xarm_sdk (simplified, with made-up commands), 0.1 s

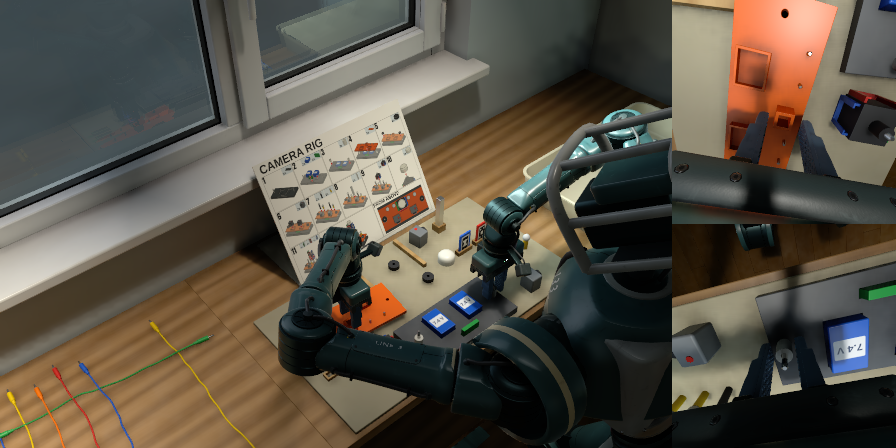R 372 -107 46, 1 0 -100, 0 100 0, 26. L 497 187 66, 0 -5 -100, -99 12 -1, 36. Base. Camera -318 773 1188, 62 -43 -65, -61 -79 -5
right.set_servo_cartesian([371.9, -106.9, 46.2, -179.9, 0.3, -179.8])
right.set_gripper_position(198)
left.set_servo_cartesian([497.0, 187.2, 66.1, -179.6, -2.9, -96.8])
left.set_gripper_position(277)
base.move(0.0, 0.0, 0.0)

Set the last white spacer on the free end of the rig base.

right.set_servo_cartesian([371.8, -106.8, 46.2, -179.9, 0.3, -179.8])
right.set_gripper_position(231)
left.set_servo_cartesian([496.1, 187.6, 48.1, -179.6, -2.8, -96.8])
base.move(-0.2, 0.2, 0.0)
